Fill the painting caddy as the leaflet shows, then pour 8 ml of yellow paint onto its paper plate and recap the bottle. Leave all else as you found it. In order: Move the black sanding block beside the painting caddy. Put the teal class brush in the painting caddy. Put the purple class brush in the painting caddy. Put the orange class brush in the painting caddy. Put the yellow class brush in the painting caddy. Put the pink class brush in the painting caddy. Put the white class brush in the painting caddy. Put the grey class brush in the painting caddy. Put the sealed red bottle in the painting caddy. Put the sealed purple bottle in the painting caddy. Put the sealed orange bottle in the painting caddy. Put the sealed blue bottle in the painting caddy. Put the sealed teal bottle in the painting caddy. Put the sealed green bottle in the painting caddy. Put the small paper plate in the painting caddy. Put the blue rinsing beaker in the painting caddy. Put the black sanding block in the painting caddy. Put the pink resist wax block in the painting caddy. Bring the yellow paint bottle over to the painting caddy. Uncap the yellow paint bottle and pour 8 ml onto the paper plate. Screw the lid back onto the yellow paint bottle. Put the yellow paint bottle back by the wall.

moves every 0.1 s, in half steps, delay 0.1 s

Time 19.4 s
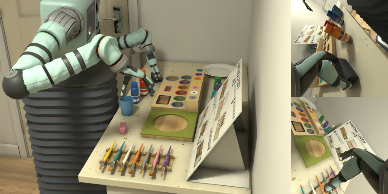C526 R486643547500600500599500513081t513490603i518589604m503590605e397618520 L506689696527596506479500598064t512499605i517422606m503422605e426662740

Rm500499500
Ri498500500m500487500
Ri497500500m500460488
Ri496500500m501454471
Ri497500500m502465461
Rm502485469
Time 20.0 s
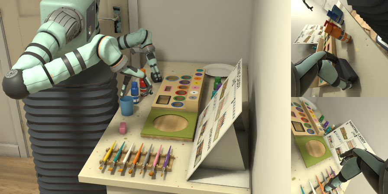C526 R486643547500600500599500513068t513490603i515589604m503552594e397618520 L506689696527596506479500598064t512499605i517422606m503422605e426662740

hold
hold
hold
R481496479504502500500t500505501i500495501 Lt501487501i500508501m500504500
